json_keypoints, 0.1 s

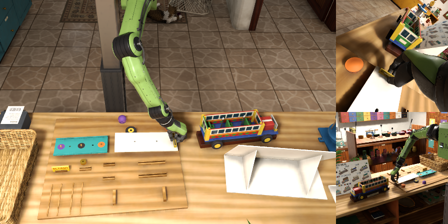R 198 -561 52, -12 -1 -99, 99 4 -12, 9, tips 15 36 124, 23 59 125, 6 61 126, -10 42 60. Base. Camera 60 -1476 1172, 8 69 -72, 100 -6 4
{"arm": {"points": [212.8, -560.2, 170.9, 183.6, -561.8, 53.6, 212.7, -560.8, 50.0], "thumb": [15.0, 35.9, 124.2], "index": [23.4, 59.3, 124.8], "middle": [6.4, 61.4, 125.6], "ring": [-9.9, 41.6, 59.8]}, "base": [0.0, 0.0, 0.000]}

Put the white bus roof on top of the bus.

{"arm": {"points": [212.5, -560.2, 170.6, 187.7, -561.6, 52.8, 207.5, -560.9, 50.3], "thumb": [16.9, 55.0, 117.2], "index": [22.3, 53.4, 122.7], "middle": [5.2, 50.4, 120.6], "ring": [-9.9, 42.0, 59.0]}, "base": [-0.1, 0.0, 0.000]}
